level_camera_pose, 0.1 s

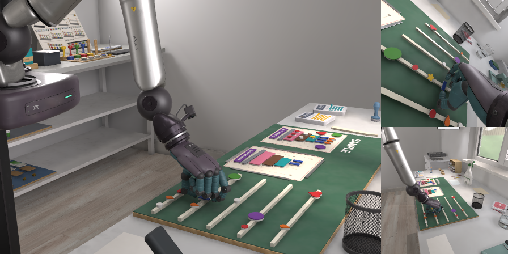R 24 448 978, 0 100 0, 85 0 -52, 20, tips 16 22 107, 17 71 108, 7 43 74, -10 40 66, -22 40 59. Camera 1216, 0 28 96, 100 1 0
R506612494500600500585500448020t500500500i500500500m500500500r500500500l500500500

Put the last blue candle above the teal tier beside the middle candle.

R506612494500600500585500448016t501502500i501495500l500500499
